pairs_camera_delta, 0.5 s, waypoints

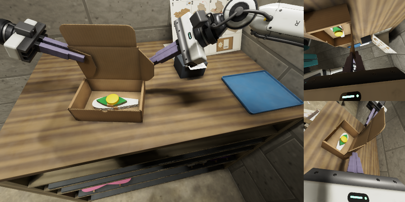R -3 -129 461, -75 24 61, -19 -97 15, 0. L -232 -148 454, 91 22 35, 0 -84 54, 10. Base. Head -3 50. Camera 1259, 0 -64 -77

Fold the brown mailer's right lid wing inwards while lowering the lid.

R: position x=-34 y=+45 z=-9 rotation rx=-0.5 ry=-0.2 rz=-0.6 | L: position x=-1 y=+26 z=-6 rotation rx=+14.8 ry=-1.2 rz=-0.7 grip=-5 | base forward=+0 left=+0 turn_left=+0.0 | head pan=+0.1 tilt=+0.0
